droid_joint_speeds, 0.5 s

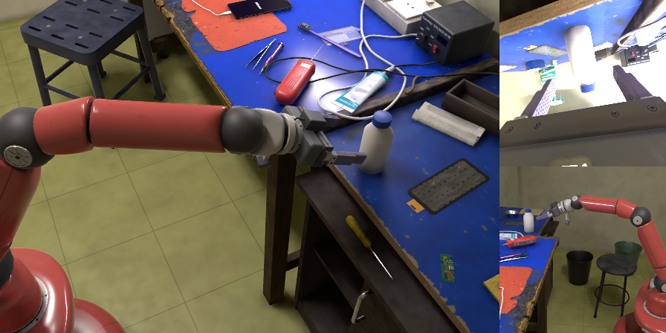R joints 77 24 -16 71 50 30 -49, 156 -722 840, 31 -85 -42, 94 34 0, 93. Torso joints 152. Camera -529 -530 1524, 67 -2 -74, -3 -100 0

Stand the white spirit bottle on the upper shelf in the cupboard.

[0.00, 0.13, -0.01, -0.16, -0.01, 0.02, 0.06, 0.22, 0.000]
